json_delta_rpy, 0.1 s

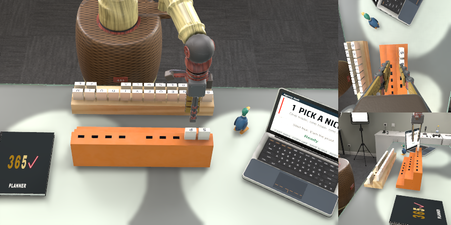R 698 225 223, 1 1 -100, 100 -6 1, 28. Camera 1821 -1 1590, -63 9 -77, 8 100 4

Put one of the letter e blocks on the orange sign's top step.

{"arm": {"position": {"x": -19.0, "y": 3.4, "z": -3.3}}}
